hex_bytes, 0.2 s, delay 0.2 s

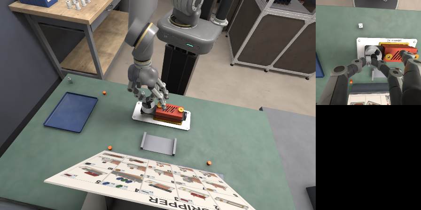R -14 516 419, 4 100 -2, 98 -5 -20, 8, tips 0 -17 176, 30 94 177, 0 15 178, -30 94 176. Base. Camera 641, 7 80 59, 100 -9 0

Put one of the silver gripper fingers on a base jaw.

80880B78A800800800E1D8007D7803800800800800832805800800800800800800
